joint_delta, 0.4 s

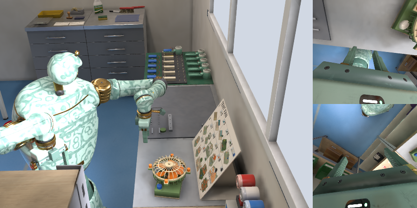R joints 147 61 -103 125 -101 123 -159, 378 -259 278, 0 0 -100, 0 100 0, 110. L joints 85 64 -62 136 140 -130 -29, 379 255 134, 1 0 -100, 54 -84 1, 48. Torso joints 230. Base. Camera 1301 -754 1113, -56 66 -50, 78 63 -3

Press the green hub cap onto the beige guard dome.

R500500500500499500500500 L361738580531406650241500 B500500500
